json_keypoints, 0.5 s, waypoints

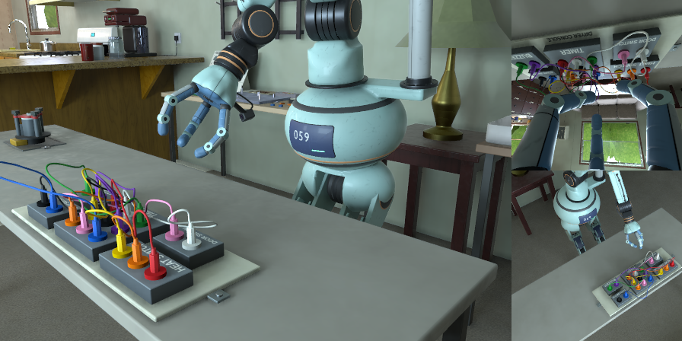R 509 69 889, 63 -10 -77, 52 79 32, 46, tips 0 -10 142, 35 20 147, -36 21 147. Base. Camera 977 730 1068, -67 -68 -28, -71 70 -1
{"arm": {"points": [433.4, 80.8, 981.3, 492.3, 42.5, 878.7, 526.2, 94.7, 899.7], "thumb": [0.0, -10.2, 142.3], "index": [35.5, 20.4, 146.8], "middle": [-35.8, 20.7, 146.7]}, "base": [0.0, 0.0, 0.000]}

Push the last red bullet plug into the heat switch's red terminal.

{"arm": {"points": [433.4, 80.8, 981.3, 487.0, 34.4, 875.4, 531.5, 102.8, 903.0], "thumb": [0.0, -33.2, 146.3], "index": [39.3, 23.0, 146.7], "middle": [-38.3, 22.4, 146.3]}, "base": [-0.2, -0.1, 0.000]}
